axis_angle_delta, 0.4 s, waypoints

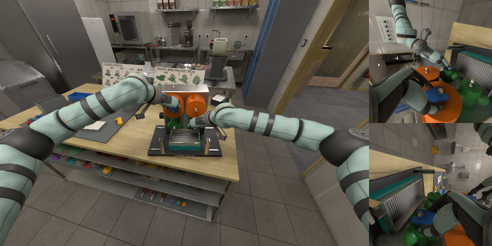R 622 -31 154, 68 1 -74, -2 100 -1, 23, tips 11 14 105, 12 62 105, 5 38 53. L 620 70 257, 69 0 -72, -1 100 0, 23, tips 10 -14 104, 12 -62 106, 5 -38 52. Base. Camera 158 3 547, 78 3 -63, 3 -100 0

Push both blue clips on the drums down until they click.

right position: 0.0 0.0 0.2; rotation: 0.07 1.00 0.02 0.2; gripper: 2.9; thumb: 0.0 -0.3 0.0; index: 0.0 0.5 0.0; middle: 0.0 -0.1 0.8
left position: 0.0 0.0 0.2; gripper: 2.9; thumb: 0.2 0.4 0.0; index: 0.1 -0.7 0.0; middle: 0.0 0.1 0.8
base: 0.0 0.0 0.0
